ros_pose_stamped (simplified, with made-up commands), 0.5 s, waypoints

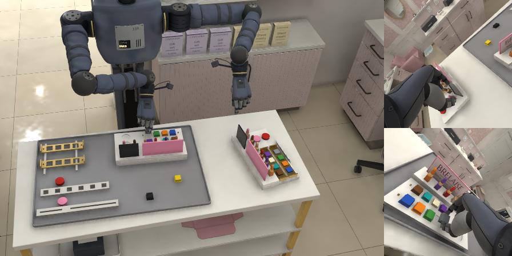R 388 32 64, 10 -12 -99, 99 -7 11, 10, tips 15 29 124, 15 63 125, 7 45 62, -10 42 56, -22 42 51. L 460 390 197, 0 0 -100, -100 10 0, 21, tips 15 -22 124, 15 -72 125, 6 -44 74, -10 -40 66, -21 -39 60. Base. Camera 1764 -155 1468, -68 19 -71, 22 97 5
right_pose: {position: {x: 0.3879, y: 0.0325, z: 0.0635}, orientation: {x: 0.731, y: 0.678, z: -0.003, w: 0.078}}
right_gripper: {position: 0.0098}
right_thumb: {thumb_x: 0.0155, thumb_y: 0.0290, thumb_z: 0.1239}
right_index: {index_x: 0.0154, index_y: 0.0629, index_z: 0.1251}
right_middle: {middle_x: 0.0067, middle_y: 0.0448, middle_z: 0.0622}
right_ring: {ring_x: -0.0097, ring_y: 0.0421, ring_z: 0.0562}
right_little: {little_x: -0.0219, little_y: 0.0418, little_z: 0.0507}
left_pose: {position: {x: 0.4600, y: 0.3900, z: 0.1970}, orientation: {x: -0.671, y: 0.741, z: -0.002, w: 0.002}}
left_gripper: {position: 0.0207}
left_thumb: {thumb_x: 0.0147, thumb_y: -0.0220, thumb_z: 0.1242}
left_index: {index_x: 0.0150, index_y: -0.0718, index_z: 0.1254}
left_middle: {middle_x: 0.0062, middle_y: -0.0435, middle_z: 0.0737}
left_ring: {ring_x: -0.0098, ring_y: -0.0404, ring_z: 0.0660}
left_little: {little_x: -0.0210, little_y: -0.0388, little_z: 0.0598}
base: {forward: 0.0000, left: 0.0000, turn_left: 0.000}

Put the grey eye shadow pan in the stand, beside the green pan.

right_pose: {position: {x: 0.3873, y: 0.0324, z: 0.0479}, orientation: {x: 0.730, y: 0.680, z: -0.001, w: 0.077}}
right_gripper: {position: 0.0000}
right_thumb: {thumb_x: 0.0168, thumb_y: 0.0417, thumb_z: 0.1201}
right_index: {index_x: 0.0171, index_y: 0.0520, index_z: 0.1217}
right_ring: {ring_x: -0.0106, ring_y: 0.0420, ring_z: 0.0567}
right_little: {little_x: -0.0216, little_y: 0.0418, little_z: 0.0506}
left_pose: {position: {x: 0.4601, y: 0.3898, z: 0.1975}, orientation: {x: -0.671, y: 0.741, z: -0.002, w: 0.002}}
left_gripper: {position: 0.0210}
left_thumb: {thumb_x: 0.0149, thumb_y: -0.0223, thumb_z: 0.1242}
left_index: {index_x: 0.0149, index_y: -0.0707, index_z: 0.1254}
left_middle: {middle_x: 0.0061, middle_y: -0.0437, middle_z: 0.0740}
left_ring: {ring_x: -0.0099, ring_y: -0.0401, ring_z: 0.0653}
left_little: {little_x: -0.0207, little_y: -0.0388, little_z: 0.0598}
